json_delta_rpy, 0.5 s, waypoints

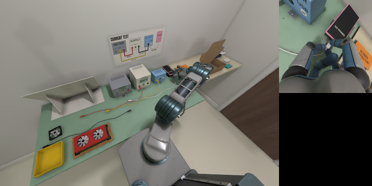R 513 -559 48, 59 9 -80, -1 -99 -13, 0, tips 0 -10 157, 31 0 159, 0 8 156, 24 0 98. Base. Head -28 51. Camera 7 128 737, 55 -29 -78, -46 -89 0

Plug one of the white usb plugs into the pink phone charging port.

{"arm": {"position": {"x": 5.3, "y": 0.0, "z": -0.3}, "rotation": {"roll": -0.1, "pitch": 0.0, "yaw": 0.0}, "thumb": {"thumb_x": 0.0, "thumb_y": 1.4, "thumb_z": 0.7}, "index": {"index_x": -2.4, "index_y": 0.0, "index_z": -2.0}, "middle": {"middle_x": 0.0, "middle_y": -3.7, "middle_z": -0.9}, "ring": {"ring_x": -0.1, "ring_y": 0.0, "ring_z": 0.7}}, "base": {"forward": -0.1, "left": 0.0, "turn_left": 0.0}, "head": {"pan": 0.1, "tilt": 0.0}}
